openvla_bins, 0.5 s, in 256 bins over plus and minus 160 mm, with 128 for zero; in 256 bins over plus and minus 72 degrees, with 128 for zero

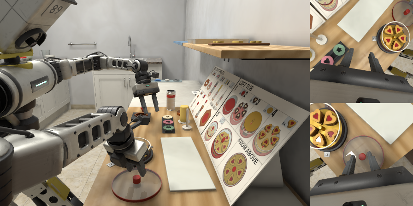R -55 197 626, 22 76 61, 85 15 -50, 36. L -16 31 938, 26 95 -16, -86 15 -49, 46. Base. Camera 424, 0 -96 -29

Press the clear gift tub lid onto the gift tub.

128 145 133 128 128 128 84 128 128 128 128 128 128 107 128 128 128
